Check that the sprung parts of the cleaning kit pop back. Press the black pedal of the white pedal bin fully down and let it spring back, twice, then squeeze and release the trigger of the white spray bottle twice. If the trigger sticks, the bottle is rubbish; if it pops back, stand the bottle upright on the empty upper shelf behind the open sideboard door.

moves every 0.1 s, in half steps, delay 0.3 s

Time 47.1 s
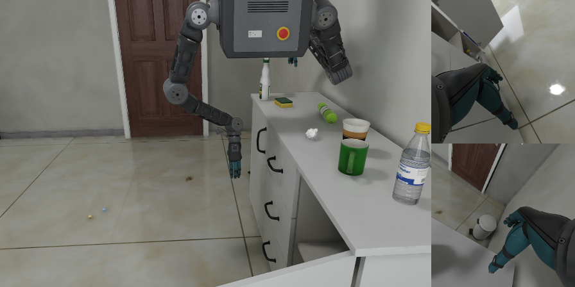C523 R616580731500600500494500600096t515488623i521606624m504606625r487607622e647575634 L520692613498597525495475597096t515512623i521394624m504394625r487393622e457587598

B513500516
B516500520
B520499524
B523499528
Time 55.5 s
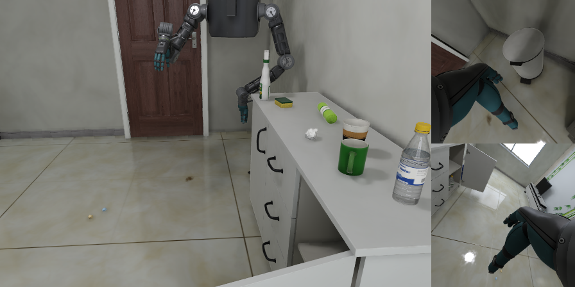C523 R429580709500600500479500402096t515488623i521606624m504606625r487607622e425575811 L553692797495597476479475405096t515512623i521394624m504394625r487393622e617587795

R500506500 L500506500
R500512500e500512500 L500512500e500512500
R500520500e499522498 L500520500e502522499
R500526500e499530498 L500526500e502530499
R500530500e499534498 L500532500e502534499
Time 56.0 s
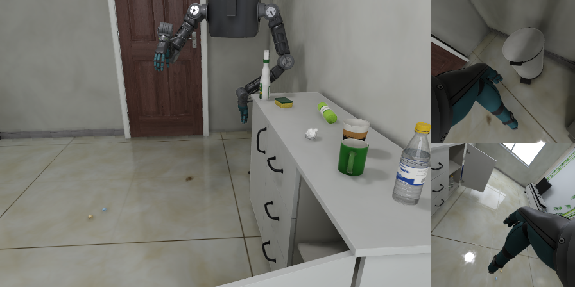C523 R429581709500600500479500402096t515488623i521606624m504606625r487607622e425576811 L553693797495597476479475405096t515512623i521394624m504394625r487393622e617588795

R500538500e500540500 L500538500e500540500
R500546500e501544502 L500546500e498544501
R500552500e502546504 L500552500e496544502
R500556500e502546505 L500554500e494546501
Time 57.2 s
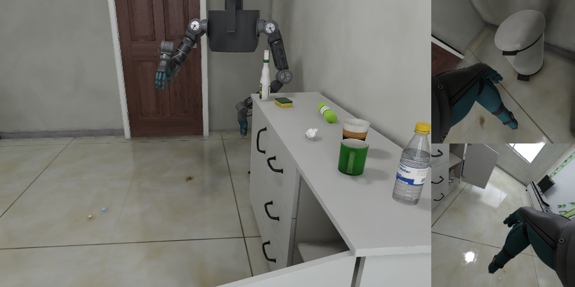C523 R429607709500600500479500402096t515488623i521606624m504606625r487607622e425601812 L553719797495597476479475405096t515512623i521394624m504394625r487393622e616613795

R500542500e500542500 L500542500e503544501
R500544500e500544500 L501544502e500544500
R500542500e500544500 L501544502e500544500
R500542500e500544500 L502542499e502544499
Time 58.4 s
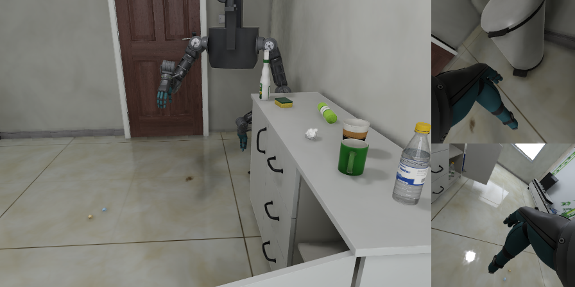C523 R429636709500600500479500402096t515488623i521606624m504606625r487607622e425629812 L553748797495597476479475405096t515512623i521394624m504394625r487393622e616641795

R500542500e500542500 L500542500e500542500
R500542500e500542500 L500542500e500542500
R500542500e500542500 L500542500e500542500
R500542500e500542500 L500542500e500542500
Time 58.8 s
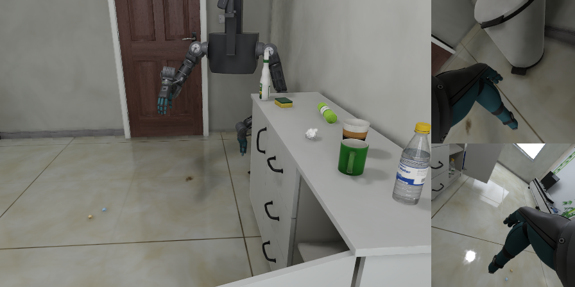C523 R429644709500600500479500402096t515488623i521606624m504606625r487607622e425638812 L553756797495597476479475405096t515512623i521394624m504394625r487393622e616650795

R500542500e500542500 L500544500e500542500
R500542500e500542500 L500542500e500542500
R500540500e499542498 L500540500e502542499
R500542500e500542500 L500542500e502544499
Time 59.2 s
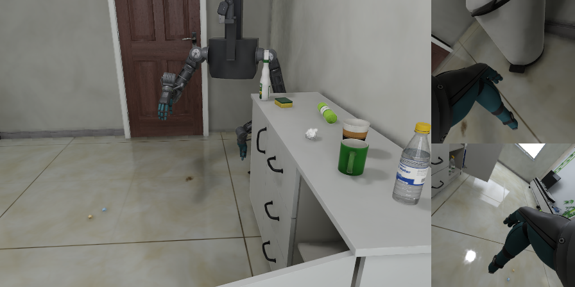C523 R429652709500600500479500402096t515488623i521606624m504606625r487607622e425646812 L553765797495597476479475405096t515512623i521394624m504394625r487393622e616658795

R500542500e500544500 L500542500e502544499
R500544500e500544500 L500544500e500544500
R500542500e500544500 L500542500e500544500
R500542500e500542500 L500542500e501544502
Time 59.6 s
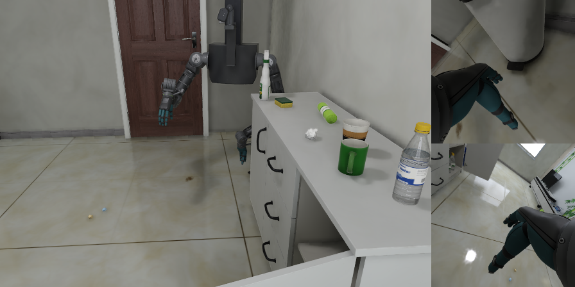C523 R429662709500600500479500402096t515488623i521606624m504606625r487607622e425655812 L553774797495597476479475405096t515512623i521394624m504394625r487393622e616667795

R500538500e499542498 L500538500e504542500
R500532500e498540495 L500532500e506540499
R500524500e498530496 L500524500e506532499
R500516500e499520498 L500518500e502520499
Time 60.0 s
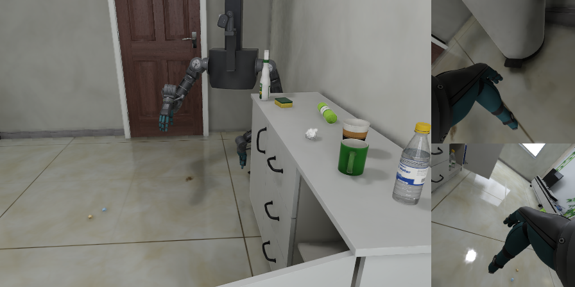C523 R429670709500600500479500402096t515488623i521606624m504606625r487607622e425664811 L553782797495597476479475405096t515512623i521394624m504394625r487393622e616676795

R500510500 L500510500e500510500
hold
hold
hold
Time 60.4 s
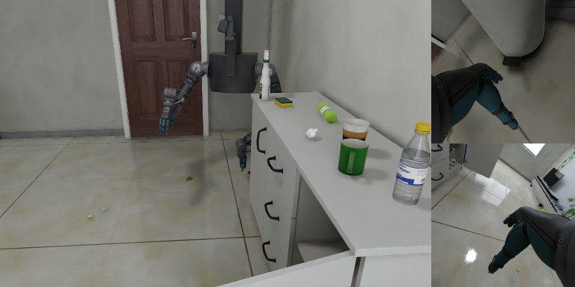C523 R429673709500600500479500402096t515488623i521606624m504606625r487607622e425669811 L553786797495597476479475405096t515512623i521394624m504394625r487393622e617681795

L506506508500504500500
L514512520500508500500
L524524538500516500500
L532532551500522500500
L542538562500524500500
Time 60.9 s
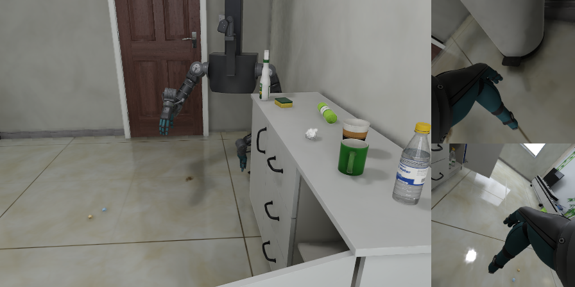C523 R429674709500600500479500402096t515488623i521606624m504606625r487607622e425669811 L554787799494597476476475406096t515512623i521394624m504394625r487393622e618681795

L543540566500526500500
L544542563500526500500
L537542558500524500500
L529546544500518500500
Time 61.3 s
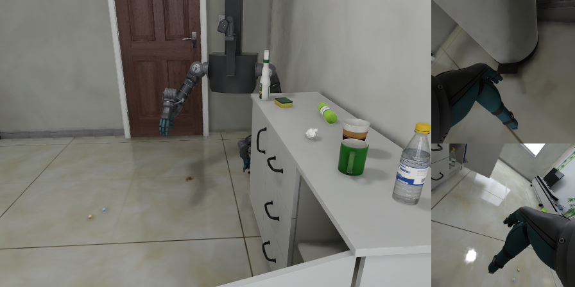C523 R429674709500600500479500402096t515488623i521606624m504606625r487607622e425669811 L563795812490597477459475412096t515512623i521394624m504394625r487393622e618682799

L517548527500512500500
L508548512
L502544504
L500540500
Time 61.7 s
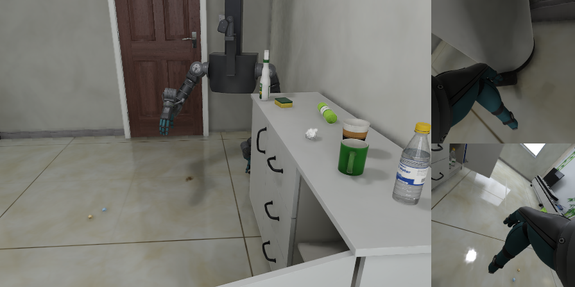C523 R429674709500600500479500402096t515488623i521606624m504606625r487607622e425669811 L568803820487597478449475418096t515512623i521394624m504394625r487393622e615683803

L500540496
L498546495496500502500m499496502
L498546495m499496502
L498538495m499495502
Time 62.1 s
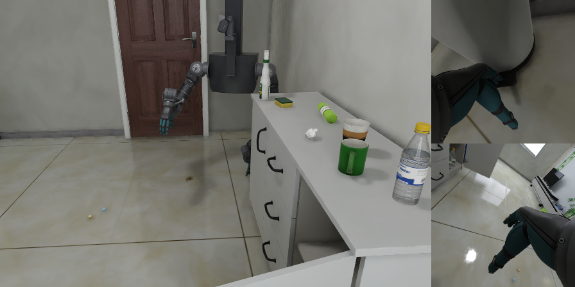C523 R429674709500600500479500402096t515488623i521606624m504606625r487607622e425669811 L569810821488598481448478417096t515512623i521394624m505398624r487393622e607685804

L498528495m499494502
Lm498494502
L499516494m498493502
Lm498492502
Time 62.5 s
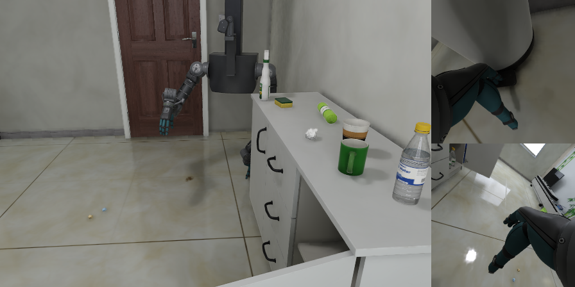C523 R429674709500600500479500402096t515488623i521606624m504606625r487607622e425669811 L569815821489598482448479417096t515512623i521394624m505397624r487393622e601686805

Lm498491502
Lm498491502
L498520496m498490501
L499524498m497490501
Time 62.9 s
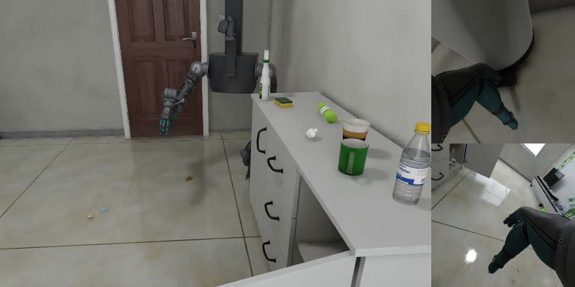C523 R429674709500600500479500402096t515488623i521606624m504606625r487607622e425669811 L569815821489598483448480417096t515512623i521394624m505396625r487393622e600686805

L499522498
L499520498m497489501
L499512498m497488500
L500500500
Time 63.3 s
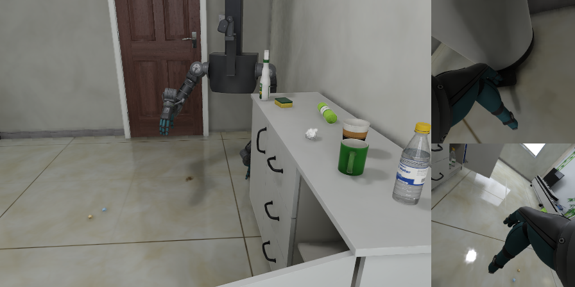C523 R429674708500600500479500402096t515488623i521606624m504606625r487607622e425669811 L569815821489598485448481417096t515512623i521394624m505396625r487393622e600686805

L502484504m497489499
L503466507
L504456505m499495499
L504458500m500498500
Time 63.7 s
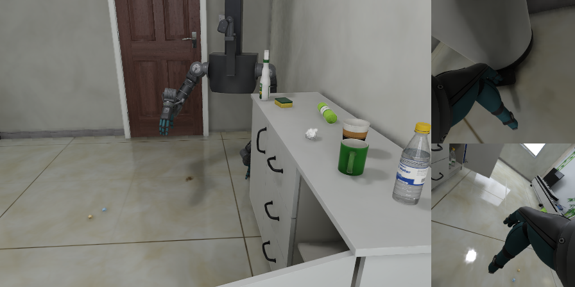C523 R429674708500600500479500402096t515488623i521606624m504606625r487607622e425669811 L568814820488598482448478417096t515512623i521394624m502387626r487393622e604686804

L501468497m501501500
L499480498m502505500
L498490501m502507500
Lm501508500
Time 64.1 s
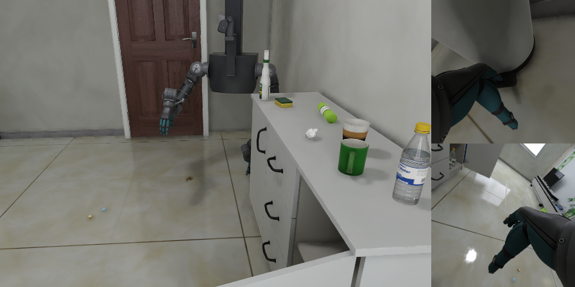C523 R429674709500600500479500402096t515488623i521606624m504606625r487607622e425669811 L569805821487597479449475418096t515512623i521394624m502384625r487393622e613684803

Lm501506500
hold
hold
hold
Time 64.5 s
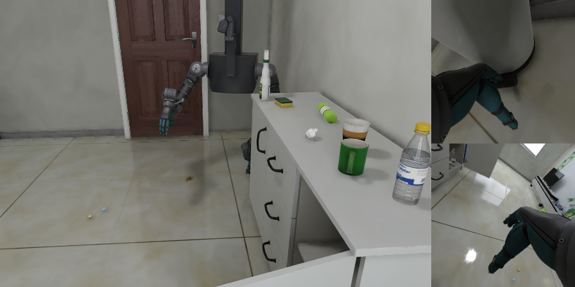C523 R429674709500600500479500402096t515488623i521606624m504606625r487607622e425669811 L569804821487597479449475418096t515512623i521394624m504393625r487393622e614683803

hold
L498502501
hold
hold
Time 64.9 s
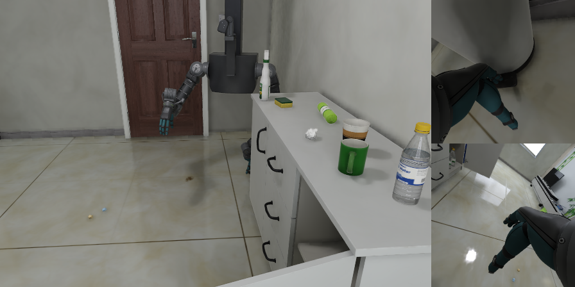C523 R429674709500600500479500402096t515488623i521606624m504606625r487607622e425669811 L569804821487597479449475418096t515512623i521394624m504394625r487393622e614683803

L499500498
hold
L500504500
L500508500
L500516500
L500524500
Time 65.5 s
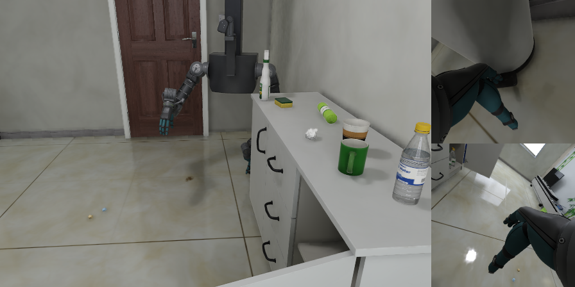C523 R429674709500600500479500402096t515488623i521606624m504606625r487607622e425669811 L569804821487597479449475418096t515512623i521394624m504394625r487393622e614683803

L500532500
L500536500
L498546496
L498550495m499496502
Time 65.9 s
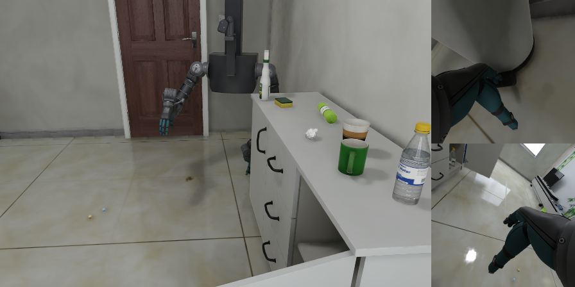C523 R429674709500600500479500402096t515488623i521606624m504606625r487607622e425669811 L569808822488597480448476418096t515512623i521394624m505396624r487393622e610684804

L497546493
L498536495m498495502
L498524496m498494502
L498520496
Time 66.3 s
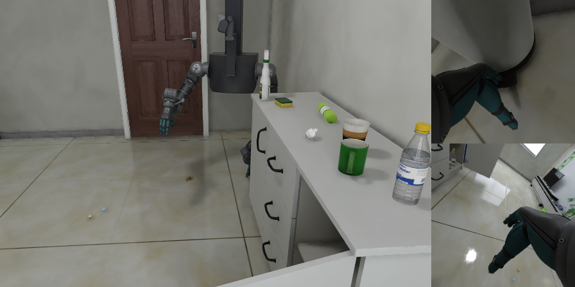C523 R429674709500600500479500402096t515488623i521606624m504606625r487607622e425669811 L569814822489598482448479417096t515512623i521394624m505397624r487393622e602686805

Lm497493503
Lm497492503
hold
R501492502502500499500 Lm497490502
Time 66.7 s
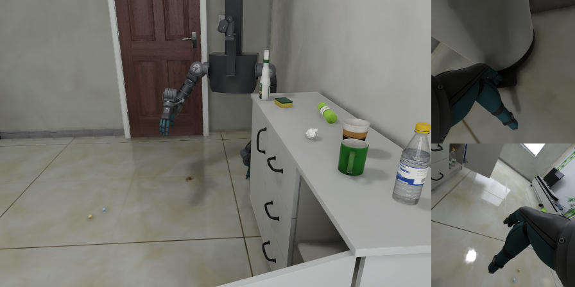C523 R429674708500600500479500402096t515488623i521606624m504606625r487607622e425669811 L569815822489598484448480417096t515512623i521394624m505397624r487393622e600686805

R505480502503502497500 L498524495m496489501
R513458500507506492500 L498522495m496488501
R522436501512508488500 L496514495m496488501
R529420502515510484500 L497502497m496488500
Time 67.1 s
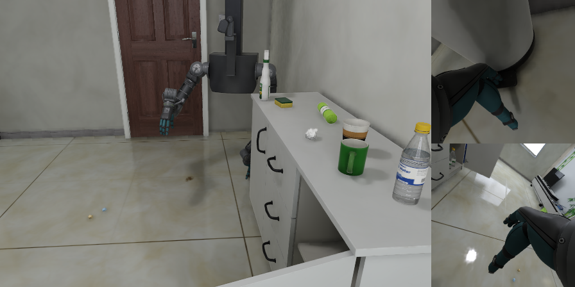C523 R430673709500600501479501402096t515488623i521606624m504606625r487607622e425669810 L569815822490598484448481417096t515512623i521394624m505398625r487393622e600686805

R534412502516510482500 L497486497m496489499
R537408503516510482500e492444429 L496468502
R540408501516510482500e472426438 L496452502m499495499
R539410500517512484500e454412448 L493446494m500498500
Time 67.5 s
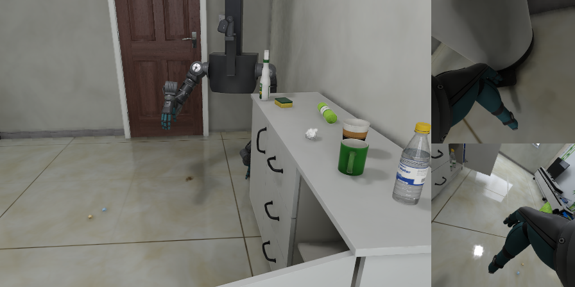C523 R435659709510599509473511404096t515488623i521606624m504606625r487607622e427664796 L568814820489598483448479417096t515512623i521394624m503390627r487393622e603686804

R539410498518512481500e442396460 L484446485m501500500
R535410499518512481500e440386470 L474444477496500502500m502505500
R533410500518512481500e452386476 L461442472496502502500m503507500
R536412501518510481500e470394474 L452440463495502504500m502508500
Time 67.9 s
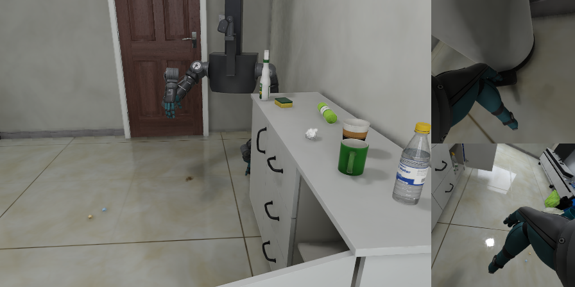C523 R445640709523595519468526409096t515488623i521606624m504606625r487607622e418646785 L567805820487597479449476418096t515512623i521394624m501383625r487393622e613683802

R538410500515510480500e484400474 L447440452492504506500
R539410500515512480500e492404477 L442442441488506508500
R539410500515512480500e498410481 L439442438487506506500m500501500
R540414501515510480500e503412483 L434442438487506506500
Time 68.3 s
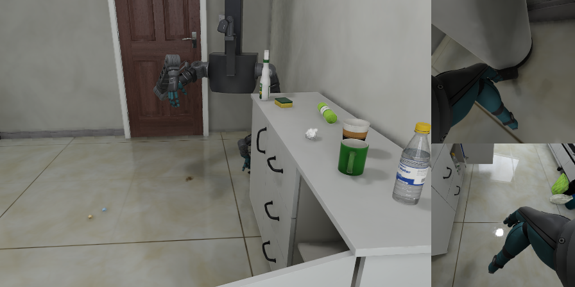C523 R453619710539587529465543417096t515488623i521606624m504606625r487607622e411623779 L557791812484596476448471420096t515512623i521394624m504392625r487393622e617682798

R547420503511510480500e506420489 L433442440488506508500e490500487
R559430504503510479500e500432500 L435442440486506508500e482500475
R578444506492510477500e493448510 L438444442488504508500e477500469
R591458507484510474500e491468513 L437444439485506507500
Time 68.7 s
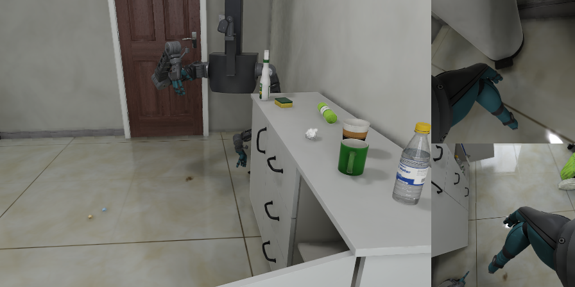C523 R461602710552579533466555424096t515488623i521606624m504606625r487607622e412605776 L545780800479593469446463424096t515512623i521394624m504393625r487393622e615682793

R600468507477510473500e494496507 L434442438488506508500
R605474509472510473500e501514497 L434442438488506508500
R610474509471508471500e507522490 L437442439486506508500
R610474509471508471500e516526482 L439442438485506507500
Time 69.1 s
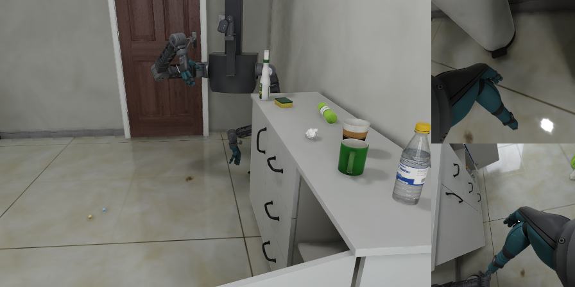C523 R479591711567571524469555423096t515488623i521606624m504606625r487607622e411598778 L532768787473588462445453431096t515512623i521394624m504393625r487393622e609682787

R609474507471510471500 L437444439487506506500
R609474507471510471500 L434442438488506508500
R607474508472508473500 L436442437486504508500
R607476508472508473500 L437442439486504508500
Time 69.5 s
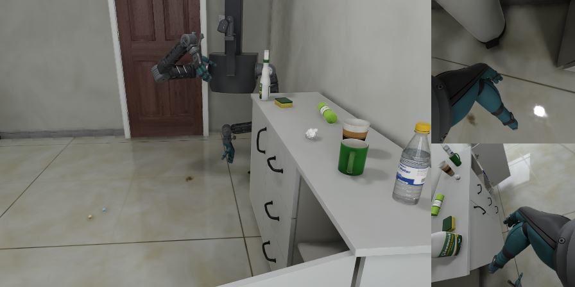C523 R502585712580560506474544414096t515488623i521606624m504606625r487607622e414602774 L518755774467583455445444438096t515512623i521394624m504393625r487393622e602681780

R608478506474508472500 L437442439488506508500
R603480499474504472500 L437442439488506508500
R597480491473500475500 L436444437486506508500
R590482485475498479500 L438446441486506508500
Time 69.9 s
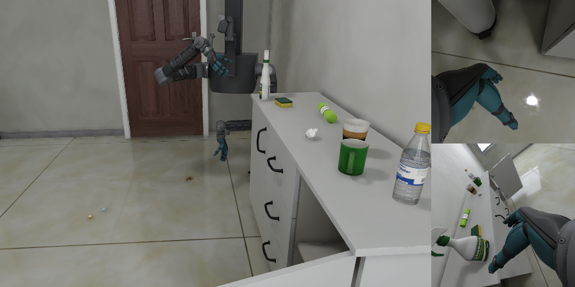C523 R525579712590543490475531408096t515488623i521606624m504606625r487607622e421605768 L504743761460576449447436445096t515512623i521394624m504393625r487393622e593679773

R585482483477496480500e555516471 L441448443488506508500e457482478
R569488484482496484500e545514477 L452456454491504504500
R548492489486498489500e535512484 L465468467493502503500
R525496493492500493500e518512492 L481482482
